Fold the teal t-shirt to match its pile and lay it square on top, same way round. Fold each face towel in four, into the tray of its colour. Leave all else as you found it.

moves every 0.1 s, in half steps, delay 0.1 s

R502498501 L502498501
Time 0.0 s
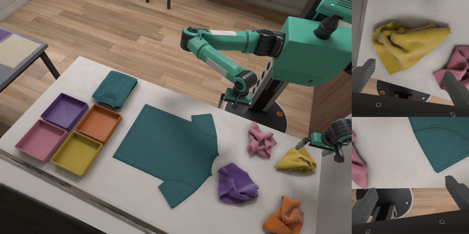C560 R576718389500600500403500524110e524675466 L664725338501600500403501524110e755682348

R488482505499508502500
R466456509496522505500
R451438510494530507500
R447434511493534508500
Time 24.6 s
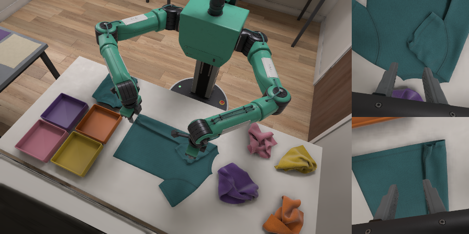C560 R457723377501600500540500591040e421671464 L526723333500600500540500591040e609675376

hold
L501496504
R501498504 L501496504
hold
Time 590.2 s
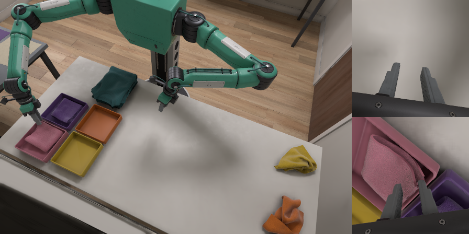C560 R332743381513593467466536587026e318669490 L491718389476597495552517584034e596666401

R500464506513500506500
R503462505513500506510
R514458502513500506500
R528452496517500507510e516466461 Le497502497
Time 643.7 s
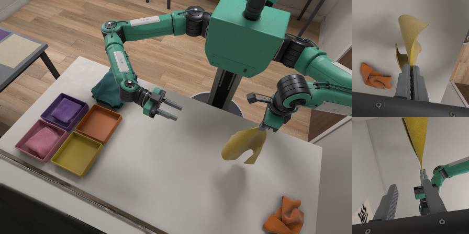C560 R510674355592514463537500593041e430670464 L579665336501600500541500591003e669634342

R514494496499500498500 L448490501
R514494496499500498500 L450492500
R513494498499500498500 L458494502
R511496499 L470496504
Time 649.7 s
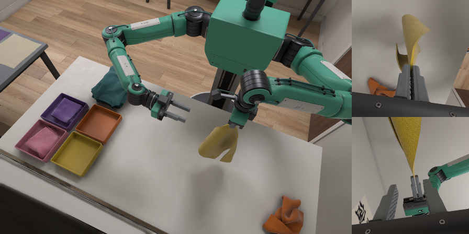C560 R517672353593509463537499593041e431672460 L555663337500600500541500591003e645630339

hold
hold
hold
hold
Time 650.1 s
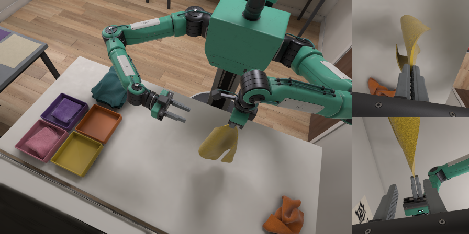C560 R517672353593509463537499593041e431672460 L555663337500600500541500591003e645630339

hold
hold
hold
hold
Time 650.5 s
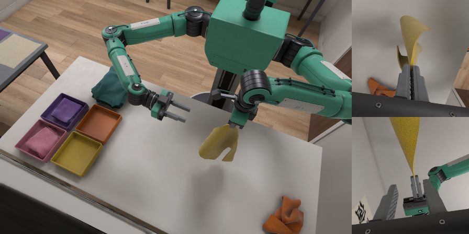C560 R517672353593509463537499593041e431672460 L555663337500600500541500591003e645630339

hold
hold
hold
hold
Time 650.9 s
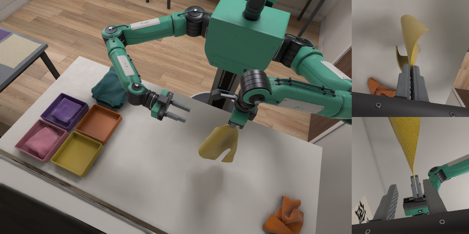C560 R517672353593509463537499593041e431672460 L555663337500600500541500591003e645630339

hold
hold
hold
hold
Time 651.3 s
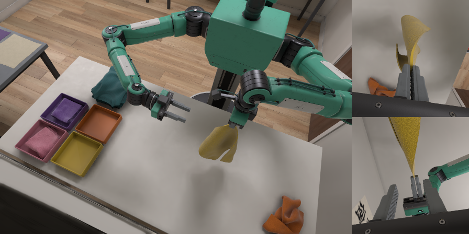C560 R517672353593509463537499593041e431672460 L555663337500600500541500591003e645630339

hold
hold
hold
hold
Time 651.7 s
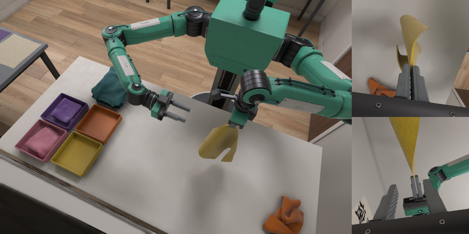C560 R517672353593509463537499593041e431672460 L555663337500600500541500591003e645630339

hold
hold
hold
hold
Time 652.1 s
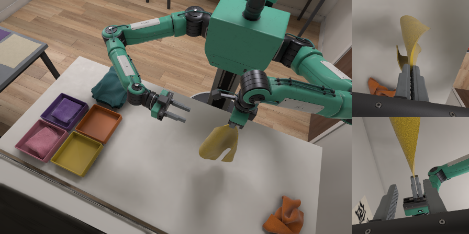C560 R517672353593509463537499593041e431672460 L555663337500600500541500591003e645630339

hold
hold
hold
hold
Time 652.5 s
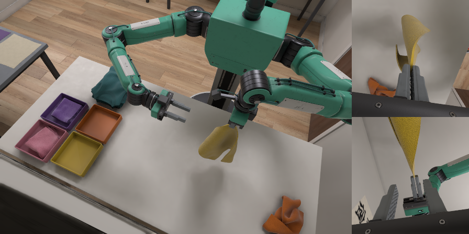C560 R517672353593509463537499593041e431672460 L555663337500600500541500591003e645630339

hold
hold
hold
hold
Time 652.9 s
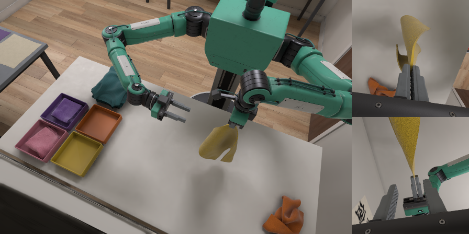C560 R517672353593509463537499593041e431672460 L555663337500600500541500591003e645630339

hold
hold
hold
hold
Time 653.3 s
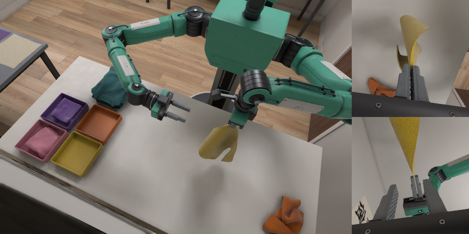C560 R517672353593509463537499593041e431672460 L555663337500600500541500591003e645630339

hold
hold
hold
hold
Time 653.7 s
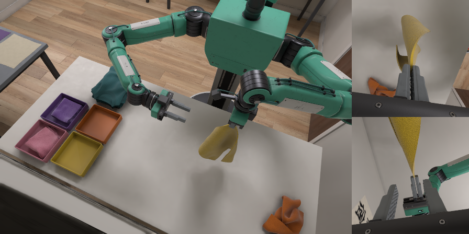C560 R517672353593509463537499593041e431672460 L555663337500600500541500591003e645630339

hold
hold
hold
hold
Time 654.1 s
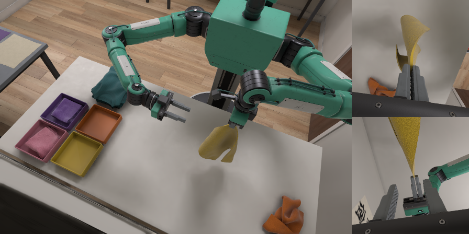C560 R517672353593509463537499593041e431672460 L555663337500600500541500591003e645630339

hold
hold
hold
hold
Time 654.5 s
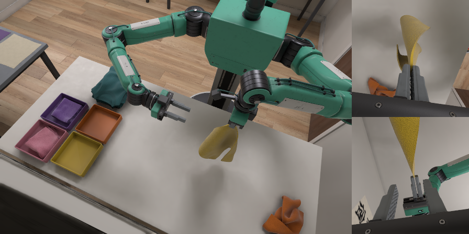C560 R517672353593509463537499593041e431672460 L555663337500600500541500591003e645630339

hold
hold
hold
hold
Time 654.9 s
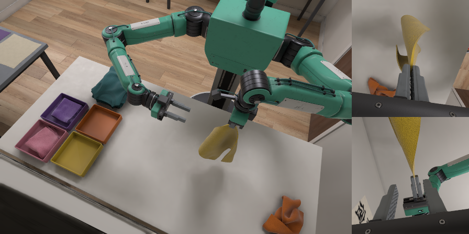C560 R517672353593509463537499593041e431672460 L555663337500600500541500591003e645630339

hold
hold
hold
hold
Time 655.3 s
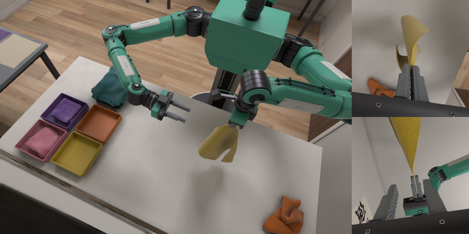C560 R517672353593509463537499593041e431672460 L555663337500600500541500591003e645630339

hold
hold
hold
hold
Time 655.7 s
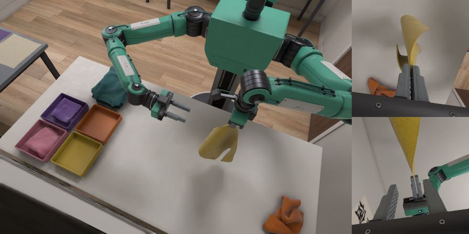C560 R517672353593509463537499593041e431672460 L555663337500600500541500591003e645630339

hold
hold
hold
hold
hold
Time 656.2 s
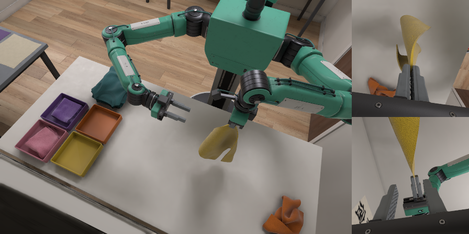C560 R517672353593509463537499593041e431672460 L555663337500600500541500591003e645630339

hold
hold
hold
hold
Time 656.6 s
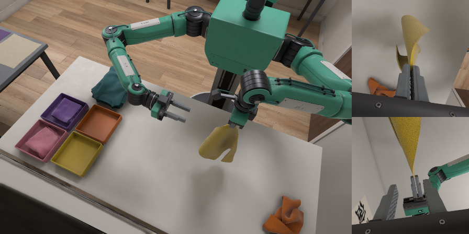C560 R517672353593509463537499593041e431672460 L555663337500600500541500591003e645630339

hold
hold
hold
hold
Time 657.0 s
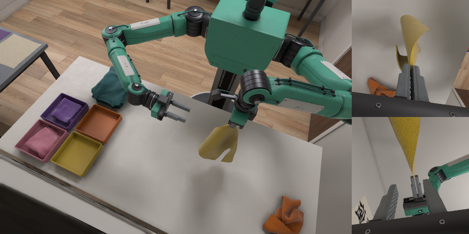C560 R517672353593509463537499593041e431672460 L555663337500600500541500591003e645630339

hold
R501506502499504502503 L503498503500492500500
R499514504499508502500 L503498503500486500500
R498520506501510502500 L503498503500480500500
R498522506501512504500 L502498501500478500500
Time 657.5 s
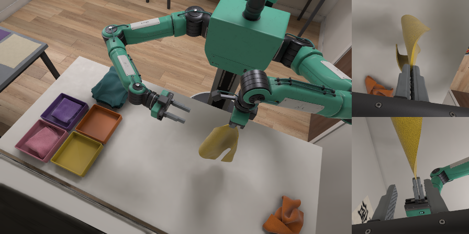C560 R516675353591510459541500591044e431673462 L555663337501600500532500595003e646630340

R499526504501514504500 L502500501502476501500
R499530504503516505500 L502500501501474502500
R499534504503516505500 L504498501499470502500
R501532504503516505500 L503498503500468500500e499488504
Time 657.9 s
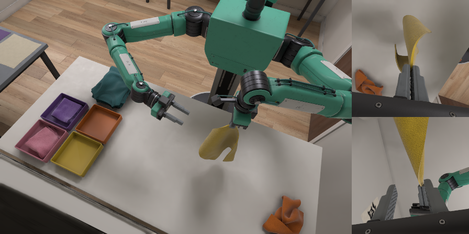C560 R516681354585513449551500586044e430673466 L555663337500600500514500599003e646629340

R501536504503518505500 L503498503500468500500
R501536502503520505500 L502498501500468500500
R508538502505518506500 L502498501500466500500
R511538499505518506500 L502498501500466500500
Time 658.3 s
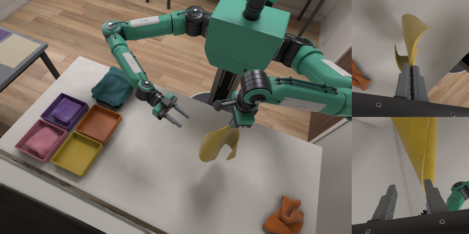C560 R516689354577517439562500578044e429672469 L555663337500600500489500599003e646627340

R513538498505520506500 L504498501500466500500
R515538498505520506500 L503498503500466500500
R518536497503518505500 L503498503500466500500
R520536496503518505500 L504498501500466500500
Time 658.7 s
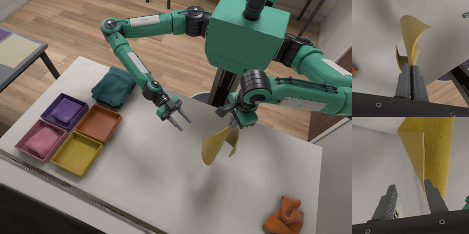C560 R519699353566522428574500568044e429668467 L555663337500600500462500593003e646626341

R521536494505518504500 L502498501500468500500e499490504
R523534494505518504500 L502498501500468500500
R523532494505518504500 L503498503500470500500
R523530494503516505500 L503498503499472502500
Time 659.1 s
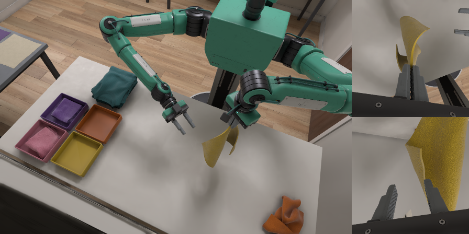C560 R523706351556526421582500558044e431660458 L555663337501600500443500582002e647624342

R521528494503514505500 L502498501499474502500
R520526496503512503500 L502498501500476500500
R518522495504512501500 L501498502500480500500
R516520496504510501500 L501498502500484500500
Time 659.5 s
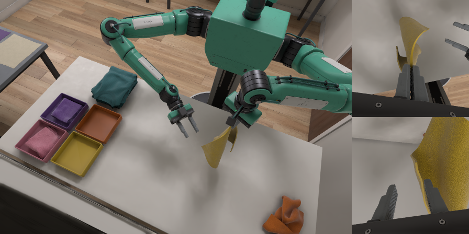C560 R527712350548528417587500550044e434657449 L555663337500600500430500572002e647623342

R511510499 L503498503500490500500
hold
L501498502
hold
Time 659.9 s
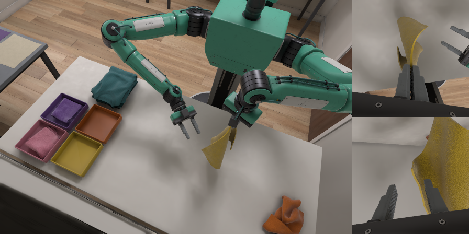C560 R528712350547529417587500549044e435656447 L555663337500600500428500569002e647623342

hold
hold
hold
hold
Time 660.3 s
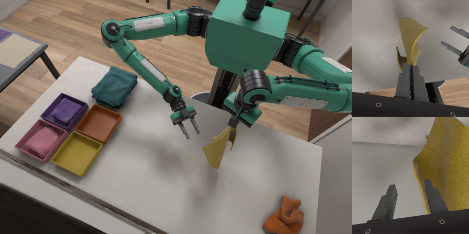C560 R528713350547529417587500549044e435656447 L555663337500600500428500569002e647623342

hold
hold
hold
hold
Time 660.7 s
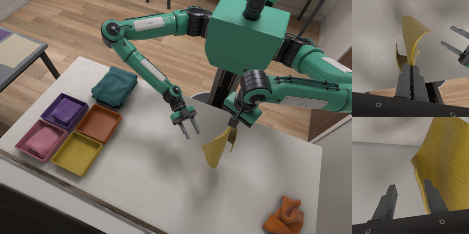C560 R528712350547529417587500549044e435656447 L555663337500600500428500569002e647623342

hold
hold
hold
hold
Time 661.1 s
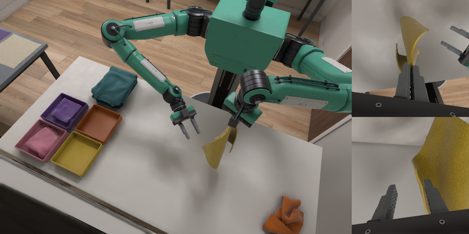C560 R528712350547529417587500549044e435656447 L555663337500600500428500569002e647623342

hold
hold
hold
hold
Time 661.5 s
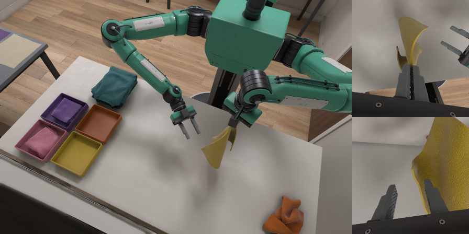C560 R528712350547529417587500549044e435656447 L555663337500600500428500569002e647623342

hold
hold
hold
hold
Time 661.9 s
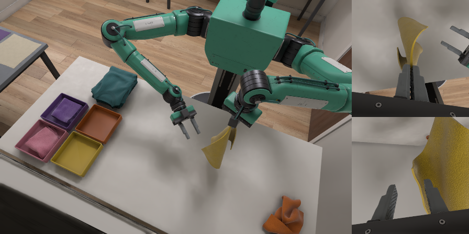C560 R528712350547529417587500549044e435656447 L555663337500600500428500569002e647623342

hold
hold
hold
hold
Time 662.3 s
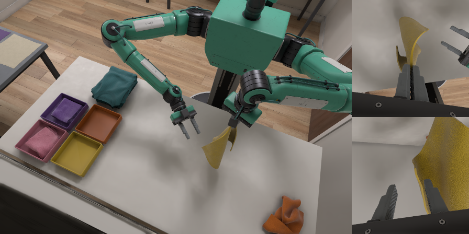C560 R528712350547529417587500549044e435656447 L555663337500600500428500569002e647623342

hold
hold
hold
hold
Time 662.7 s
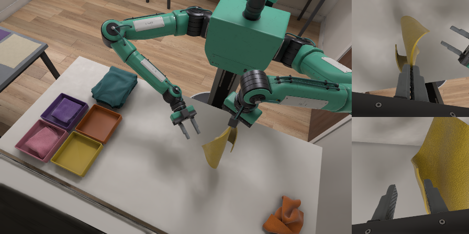C560 R528712350547529417587500549044e435656447 L555663337500600500428500569002e647623342

hold
hold
hold
hold
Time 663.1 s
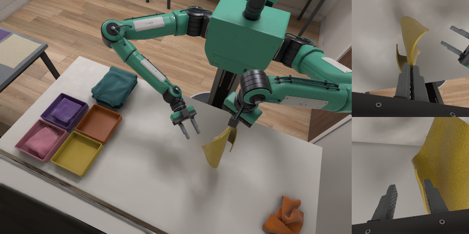C560 R528712350547529417587500549044e435656447 L555663337500600500428500569002e647623342

hold
hold
hold
hold
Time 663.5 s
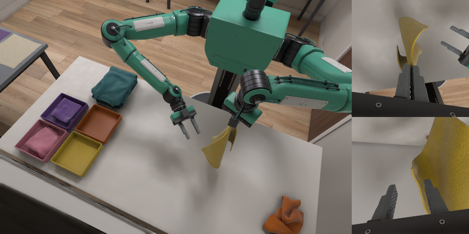C560 R528712350547529417587500549044e435656447 L555663337500600500428500569002e647623342

hold
hold
R516504482
R532512464
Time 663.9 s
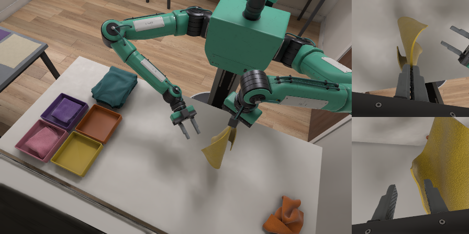C560 R529713348547529417587500549044e436656445 L555663337500600500428500569002e647623342

R538514455
R538512455500502500497
R531510459500502500497
R525512466
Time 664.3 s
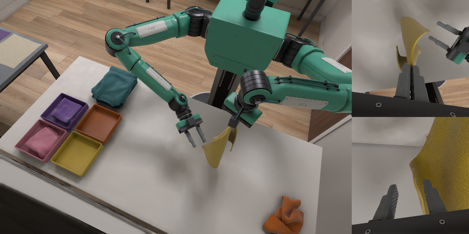C560 R536716339546529416587500548041e442659433 L555663337500600500428500569002e647623342

R522510467
R521508465500500500495
R520508468
R518508474499500502494
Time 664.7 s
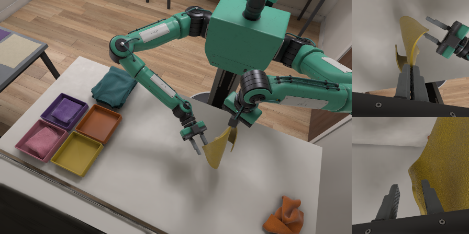C560 R540719331547529417587499549036e447661426 L555663337500600500428500569002e647623342

R510504486
hold
hold
R499498502500500500495 L501498502
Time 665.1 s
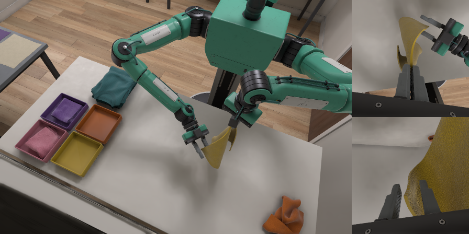C560 R541719329546530416587500549030e448661424 L555663337500600500428500569002e647623342

hold
R501498502500500500495
hold
hold
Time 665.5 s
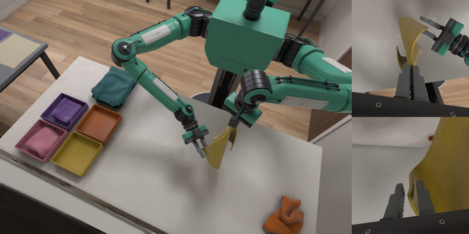C560 R541719329546530417587500549020e448661424 L555663337500600500428500569002e647623342

R501498502498500499495
hold
R499498502500500500495
hold
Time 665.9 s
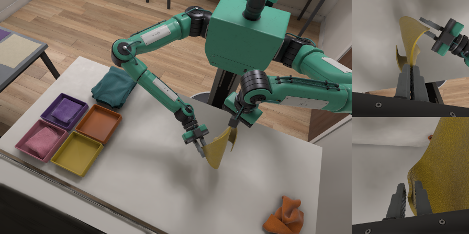C560 R541719329546529416587500549010e448662424 L555663337500600500428500569002e647623342

R502498501500500500497
hold
R501498502500500500497
hold
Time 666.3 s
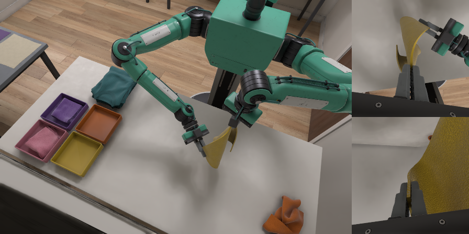C560 R541719329546529416587500549003e448662424 L555663337500600500428500569002e647623342

hold
hold
hold
R502498501500500500504
hold
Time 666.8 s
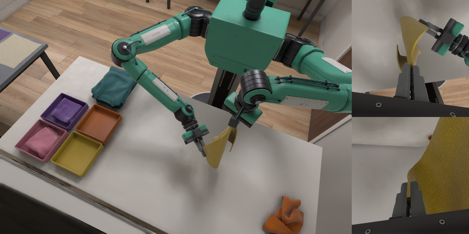C560 R541719329546529416587500549003e448661424 L555663337500600500428500569002e647623342

hold
hold
hold
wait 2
R499494510505496504500 L509496505499504502500
